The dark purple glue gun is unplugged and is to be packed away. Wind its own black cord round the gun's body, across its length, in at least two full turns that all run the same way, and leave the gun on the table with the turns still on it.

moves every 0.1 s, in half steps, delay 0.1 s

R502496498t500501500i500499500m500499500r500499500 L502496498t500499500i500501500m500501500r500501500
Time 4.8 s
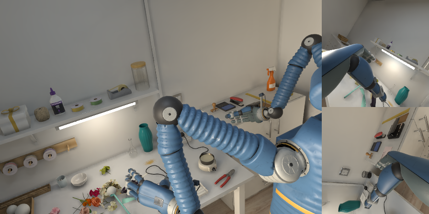C526 R591705612406522527534544583154t526483696i537667699m507668700r478668694e697591575 L459690467481525595594534509154t526517696i537333699m507332700r478331694e495590431

R498496498498498502500t500509502i500491501m500491500r500491500 L502498502503504496500t500491502i500509501m500509500r500509500e500498488
R493494496491494506500t500511502i500488501m500488500r500488500 L501498506506508491500t500489502i500512501m500512500r500512500e503492464
R479492494481488513500t500516501i500486501m500488500r500488500 L499502516512516480500t500484501i500514501m500512500r500512500e501492455
R464486489472480519500t500512500i500488500m500488500r500488500 L496506528518526469500t500488500i500512500m500512500r500512500e497500463
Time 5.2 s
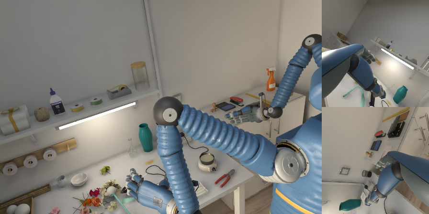C526 R589705612405521524531549582135t527495699i537654700m507657700r478657694e701592576 L458690469487523596595529507135t527505699i537346700m507344700r478343694e496589427

R446482487465476523500t500510500i500488500m500488500r500488500 L494510538524534460500t500490499i500512500m500512500r500512500
R431478488460474527500t500511500i500489500m500488500r500488500 L493514544528538453500t500489500i500511500m500512500r500512500
R418476490462476525500t500512500i500488500m500488500r500488500 L493514545529540449500t500488500i500512500m500512500r500512500
R408472490467476524500t500510500i500488500m500488500r500488500 L495514546529538447500t500487500i500512500m500512500r500512500
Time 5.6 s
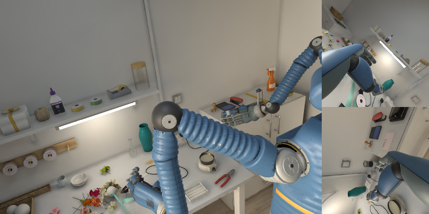C526 R577702609401509507512569572106t527509698i537639700m507642700r478642694e713599582 L459691476513506599599504487105t527491698i537361700m507358700r478358694e493593422

R400472490477476522500t500509500i500489500m500488500r500488500 L495512546529536447500t500490500i500511500m500512500r500512500
R392474488488474518500t500509500i500488500m500488500r500488500 L497512546528532444500t500490500i500512500m500512500r500512500
R391476486503468515500t500509500i500488500m500488500r500488500 L498510549528530442500t500490500i500505500m500512500r500512500
R391478484516464513500t500509500i500488500m500488500r500488500 L500510549528528442500t500491500i500505500m500505500r500505500
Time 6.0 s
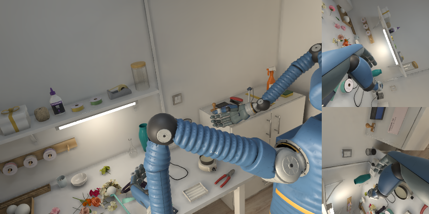C526 R559697606400498492493576565079t527520698i537624700m507627700r478627694e713611588 L459693484533481593590478464078t527478698i537375700m507374700r478373694e488602417

R398482481529460510500t500509500i500495500m500495500r500495500 L500508549528526440500t500498500i500504500m500504500r500504500
R406486479537458508500t500509500i500496500m500495500r500495500 L501506547528524440500t500498500m500502500
R415488477544456507500t500502500i500496500m500498500 L502504549529520438500t500498500
R422490474548456504500t501513498i500489499m500493499 L502504549529518438500t500486498i500507499m500505499
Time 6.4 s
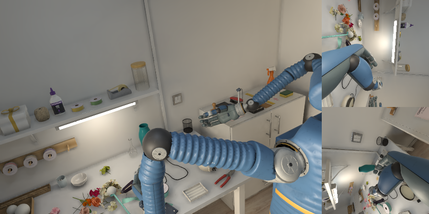C526 R542695601406497467472562573062t527530698i537617700m507619700r478619694e709627593 L458693492535452580571458444070t527474698i537378700m507378700r478377694e483613412

R427494475550458504500t500502500i500499500m500499500 L504502552527512436500t500496500i500502500m500501500
R432494474553460502500t501515498i500495499m500495499 L504500552527510436500t500502500i500499500m500499500
R436498475555462503500t499497500i500506500m500501500 L504498552526504434500e486568458
R440496476556464503500t499497500 L502498551526500434500e489570455
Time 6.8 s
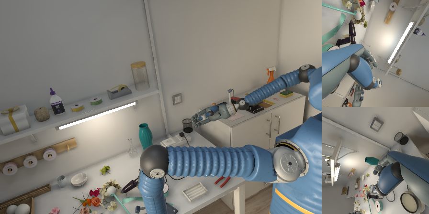C526 R530695595418509444451539578047t527540697i537611699m507614699r478618694e705645595 L457692500518427566549448430066t527471698i537379700m507378699r478377694e479625405

R444498476556466503500t499493501 L502496551526494434500e492566458
R445498479556468505500 L500496551524490433500e495566462
R447502479558468506500 L500494553522486433500e497560467
R449502480558470506500 L498494551520484433500e497554473
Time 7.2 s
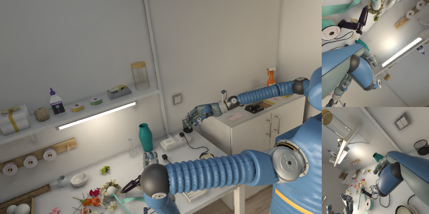C526 R522696591430527434436516575058t526533698i537616699m507616699r478618694e700660595 L455692507489416554534446423068t527472698i537379700m507378699r478377694e478635398

R450500476558472506500 L496496548520482433500e496554487
R450500476558474506500 L495498544517480434500e494536511
R452502476558476504500 L496500542515478436500
R453502478558478504500 L496498542513478437500e489496555
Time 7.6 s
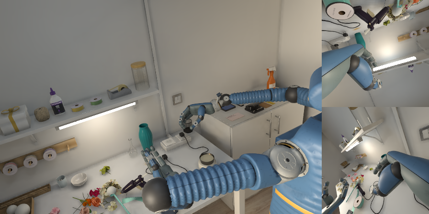C526 R513699588442551436422488561058t526533698i537617699m507616699r478618694e685671591 L451692514448423536522447418068t527472698i537379700m507378699r478377694e477647396

R455502479558478504500 L494498542513476437500
R456504477560478504500e424496472 L493498535515474438500
R454502476561480502500e422486472 L493500533515472436500
R456504477563480501500e428480471 L494500531515472434500
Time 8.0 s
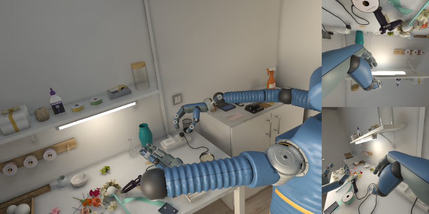C526 R505701585450570449414469542058t526533698i537617699m507616699r478618694e674669587 L447693520419445519517447417068t527472698i537379700m507378699r478377694e476643407

R455502479565482501500e430472472 L494502529515470434500e498480549
R457502479565482501500 L496500528517470434500e498500532
R457504479565484501500 L497500524517470434500e497522516
R457504481565484501500 L498500522519472436500e496532507
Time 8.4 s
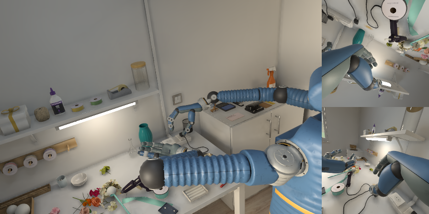C526 R497703583455585473411458518058t526533698i537617699m507616699r478618694e664663583 L444696524402479498513448415068t527472698i537379700m507378699r478377694e475641414

R459506481566486499500 L498500520519474436500e496538499
R458504483566486499500 L500500518521476439500e496542499
R460504484564488499500 L501498516521476439500e497544504
R460504484562490498500 L503496515522478441500e498548502
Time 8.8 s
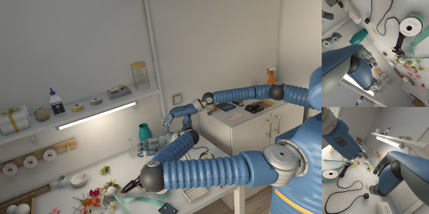C526 R489705583457590502410457493058t526533698i537617699m507616699r478618694e656654579 L444700526403517481509453412068t527472698i537379700m507378699r478377694e475647415

R464504485560492498500 L505494515524478444500e498550502
R466506485560492498500 L507492514523480446500
R466504485558494497500 L508492512524480450500
R470506488554494497500 L508490512524482452500
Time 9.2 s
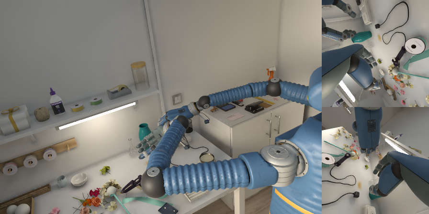C526 R483707583458587527410463477058t526533698i537617699m507616699r478618694e650647575 L445702528416547474506460409068t527472698i537379700m507378699r478377694e475652415

R472504488550496496500 L508492510524484454500e503578505
R473506491547496497500 L509492508523484456500e505590507
R478506489541496498500 L509494506520486461500e506590509
R483504493533498498500 L507494504519486467500e507576514
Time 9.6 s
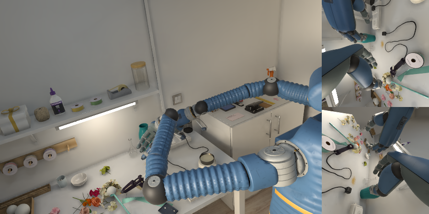C526 R477708583458575552410475465058t526533698i537617699m507616699r478618694e641642566 L448702530436572475505471404068t527472698i537379700m507378699r478377694e475664415

R493502494521498498500 L504496503513490478500e506554511
R499500496 L502496500506494491500
hold
hold
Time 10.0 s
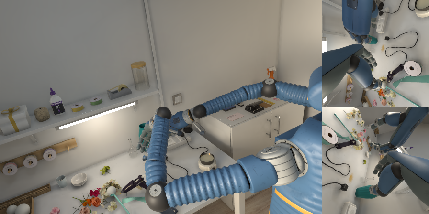C526 R475708582459570558410479462058t526533698i537617699m507616699r478618694e639642564 L448702530445580476507476403068t527472698i537379700m507378699r478377694e476670415

hold
R507498497 L504496499
hold
hold
L504494499
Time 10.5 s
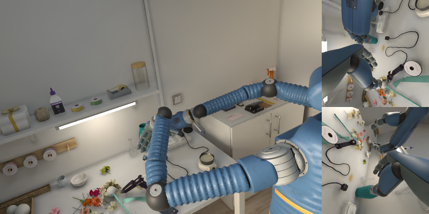C526 R475708582459570558410479462058t526533698i537617699m507616699r478618694e639642564 L448702530444579476507476403068t527472698i537379700m507378699r478377694e476670415

L506492499
hold
L506492499
hold
hold
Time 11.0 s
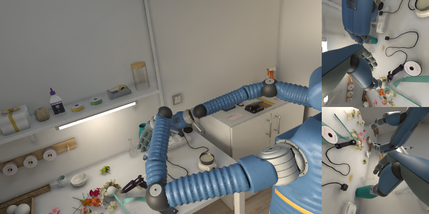C526 R475708583459570558410479462058t526533698i537617699m507616699r478618694e639642565 L449702530444579476507476403068t527472698i537379700m507378699r478377694e476670416

hold
L504498499
R505506497e488522489 L504504499e500518508
R505518497e488534489 L502516498e500530508
R505536497e488550489 L502532498e500546508
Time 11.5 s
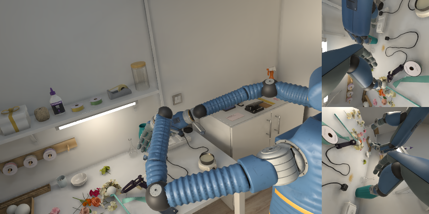C526 R475708582459570558410479462058t526533698i537617699m507616699r478618694e639642564 L449702530444579476507476403068t527472698i537379700m507378699r478377694e476670416

R504550499e488560489 L502548498e501554506
R504562499e488568489 L502562500e502558502
R506558499e488564489 L504556499e502556502
R507552497e488560489 L504550499e501554504
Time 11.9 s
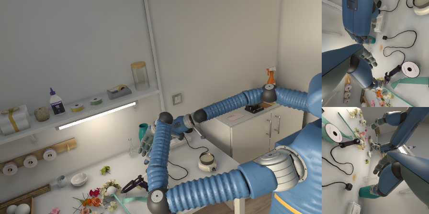C526 R475718583459570558410479462058t526533698i537617699m507616699r478618694e639650565 L449711530444580476507476403068t527472698i537379700m507378699r478377694e476677416

R507544497e488556489 L504542499e501552506
R505542497e488554487 L504540499e501552506
R505542497e486552487 L502542498e501550506
R505542497e486552487 L502542498e501550506
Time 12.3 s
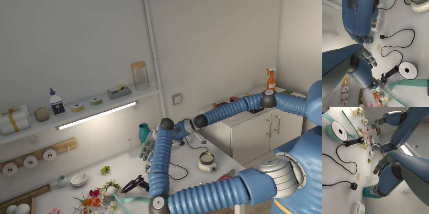C526 R475727583459570558410479462058t526533698i537617699m507616699r478618694e639661565 L449720530444579476507476403068t527472698i537379700m507378699r478377694e476688415

R505542497e488552489 L502542498e499552506
R505544497e488556489 L502542498e499552506
R504550499e488560489 L502546500e499556506
R505554497e488562489 L502550500e501558506
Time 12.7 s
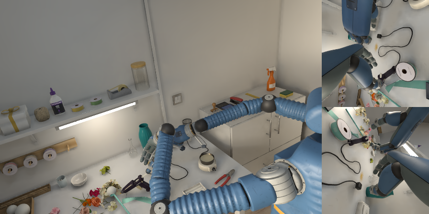C526 R475735582459570558410479462058t526533698i537617699m507616699r478618694e639669565 L449729530444579476507476403068t527472698i537379700m507378699r478377694e476695415

R504548499e488556489 L502546500e501554506
R505542497e490550490 L504540499e501550506
R507536497e490548490 L504536499e501546506
R507538497e490550490 L504538499e501548506
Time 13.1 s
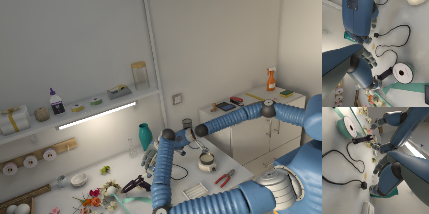C526 R475743582459570558410479462058t526533698i537617699m507616699r478618694e639677565 L449736530444579476507476403068t527472698i537379700m507378699r478377694e476703415

R504536499e488548489 L502534498e498546508
R504526499e488540487 L502524498e500544510
Re488528489
hold
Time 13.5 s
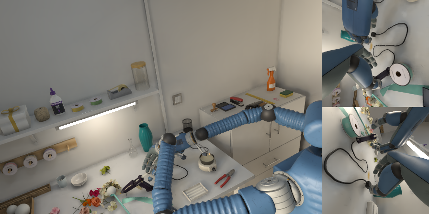C526 R475748583459570558410479462058t526533698i537617699m507616699r478618694e639682564 L449742530444579476507476403068t527472698i537379700m507378699r478377694e476709416

hold
hold
hold
hold
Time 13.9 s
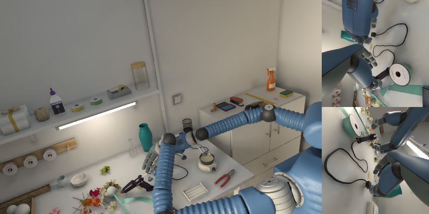C526 R475748583459570558410479462058t526533698i537617699m507616699r478618694e639683565 L449742530444579476507476403068t527472698i537379700m507378699r478377694e476710416

R502504502t500502500i500499500m500499500r500498500 L498504498t500498500i500503500m500502500r500503500
R499510506t500504499m500500501 L495512497t500495500i500505500m500505500r500505500
R493522517t501510499i500496500m500499500 L487528495i500505500r500505500
R489532524t500503500i500499500m500500501 L479542494t500496500i500505500m500505500r500505500
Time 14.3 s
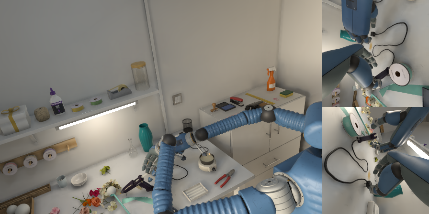C526 R475749583459570558410479462055t526536698i537616699m507616700r478616694e638683564 L448743530444579476507476403062t527470698i537382700m507381699r478380694e476710415

R485540532t501507499i500496499m500498499 L473552492t500497500i500504500m500505500r500505500
R485544532t499495501i500501500m500499500 L471558492t499497500
R485544532 L471558492t499496500
R486542530502502502500i500502501 L473554492t500498500i500502500
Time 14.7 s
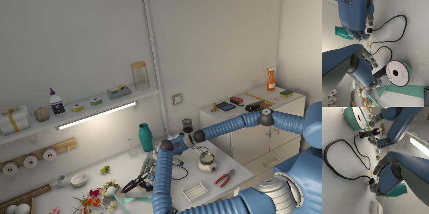C526 R471757589459571557410479462051t526537698i537614699m507615699r478616694e634689560 L443754529444579475507475403053t526465698i537387700m507387699r478386694e476711411

R489530524 L479542494t501489498i500507499m500503499
R495520515t500499500 L487528495t500498500i500502500m500501500
R501508506 L495514497t500501500i500498500
Lm500499501
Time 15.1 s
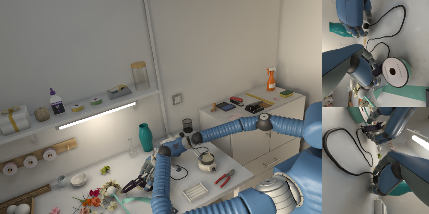C526 R469762593459571558410479462054t526535698i537615700m507615699r478616694e630693556 L440760528444579476507475403046t527461697i537390699m507388699r478386694e476712409

hold
L502496498
hold
hold
hold
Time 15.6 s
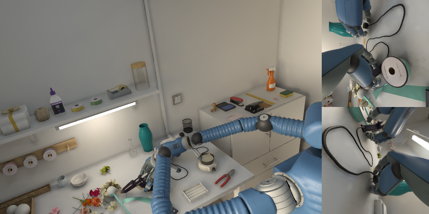C526 R468762594459570558410479462054t526535698i537615700m507615699r478616694e630693556 L440761528444579476507476403050t526463698i537388699m507387700r478386694e476712408

hold
R511498494 Li501499501
R514496493 L500496500
Rt501499500
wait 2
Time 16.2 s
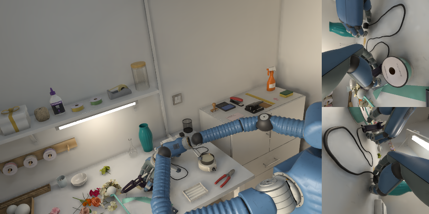C526 R469762593459570558410479462054t526535698i537615700m507615699r478616694e631693557 L439760528444580476507476403050t526463698i537388700m507387700r478386694e476712408

Li500498500
hold
Rt500504500i500496500m500497500r500497500 Lt500498501i500504500m500504500r500503500
R509498496t500505500i500495500m500495500r500495500 L502498498t500496501i500505500m500505500r500505500
R509500496t500505500i500495500r500495500 Lt500496500i500506500m500505500r500505500
R509500496t500505500i500495500m500495500r500495500 L502498498t500494500i500506500m500505500r500505500
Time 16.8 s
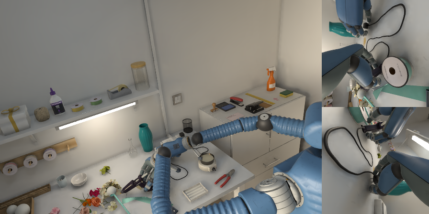C526 R469762593459570558410479462049t527537698i537612700m507612699r478613694e631693557 L439761528444580476507476403045t526462698i537391700m507390700r478389694e476712408

Rt500504500i500495500m500495500r500495500 Lt500494500i500506500m500505500r500505500
Rt500504500i500495500m500495500r500495500 Li500501500m500505500r500505500
Rt500504500i500495500m500495500r500495500 Lt500495500m500505500r500505500
Rt500505500i500495500m500495500r500495500 Lt500500499m500505500r500505500
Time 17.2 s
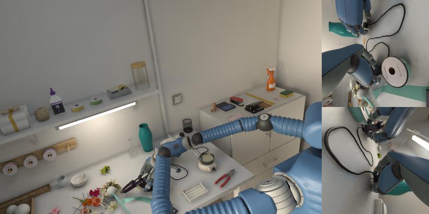C526 R469763594459570558410479462037t527543698i537605700m507606699r478606694e631693557 L439761528444579476507476403033t527456698i537396700m507397700r478396694e476712408

Rt499500500i500494500m499500500r500495500 Lm500505500r500505500
Rt500499500i500494500m500501500r500495500 Lm500506500r500505500
Rt500506498i500497499m500498499r500494500 Lm500505500r500505500
Rt502522495i500491497m501493498 Lt500497499i500503499m500501499
